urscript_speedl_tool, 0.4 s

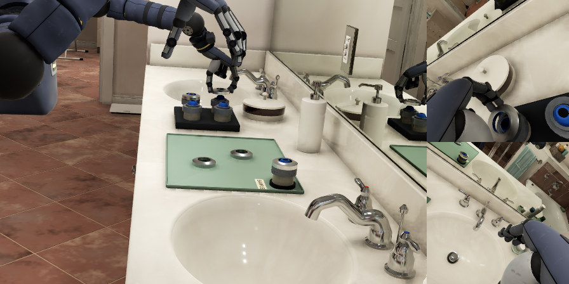R -7 162 1024, 0 100 0, 100 0 -1, 96, tips 15 -12 123, 21 106 124, 4 106 125, -13 107 122, -28 104 102. L 55 396 1867, 0 100 0, -92 0 -40, 51, tips 15 -12 124, 24 -79 125, 6 -78 125, -10 -41 58, -22 -41 52. Base. Camera 497, 2 29 96, 100 -8 0

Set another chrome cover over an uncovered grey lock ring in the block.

speedl(in_tool([0.000, 0.000, 0.000, 0.00, 0.00, 0.00]), a=5) # right
rq_move(0) # right
set_thumb([0.000, 0.000, 0.000]) # right
set_index([0.000, 0.000, 0.000]) # right
set_middle([0.000, 0.000, 0.000]) # right
set_ring([0.000, 0.000, 0.000]) # right
set_little([0.000, 0.000, 0.000]) # right
speedl(in_tool([-0.007, -0.003, 0.001, 0.00, 0.00, -0.01]), a=5) # left
rq_move(158) # left
set_thumb([0.000, 0.000, 0.000]) # left
set_index([0.000, 0.000, 0.000]) # left
set_middle([0.000, 0.000, 0.000]) # left
set_ring([0.000, 0.000, 0.000]) # left
set_little([0.000, 0.000, 0.000]) # left
set_base([0.000, 0.000, 0.000])
